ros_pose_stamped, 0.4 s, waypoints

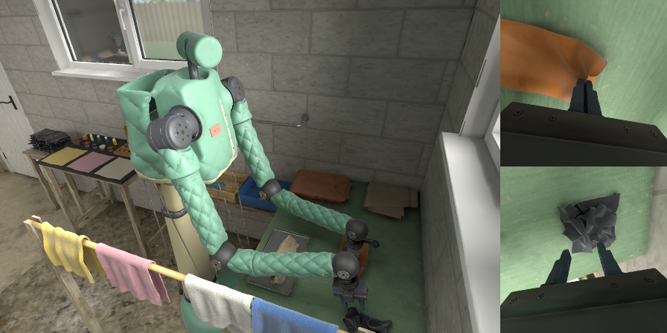R 808 -313 937, 24 1 -97, 97 0 24, 47. L 772 -41 856, 0 3 -100, 0 -100 -3, 3. Base. Camera 780 -1052 1974, -36 77 -53, 92 39 -6
right_pose: {position: {x: 0.8079, y: -0.3127, z: 0.9368}, orientation: {x: 0.701, y: 0.703, z: 0.089, w: 0.085}}
right_gripper: {position: 0.0465}
left_pose: {position: {x: 0.7722, y: -0.0414, z: 0.8563}, orientation: {x: -1.000, y: -0.002, z: 0.000, w: 0.017}}
left_gripper: {position: 0.0026}
base: {forward: 0.0000, left: 0.0000, turn_left: 0.000}

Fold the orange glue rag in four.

right_pose: {position: {x: 0.8079, y: -0.3126, z: 0.9368}, orientation: {x: 0.701, y: 0.703, z: 0.090, w: 0.086}}
left_pose: {position: {x: 0.7725, y: -0.0519, z: 0.8357}, orientation: {x: -1.000, y: -0.002, z: 0.001, w: 0.024}}
left_gripper: {position: 0.0037}
base: {forward: -0.0001, left: 0.0000, turn_left: 0.000}
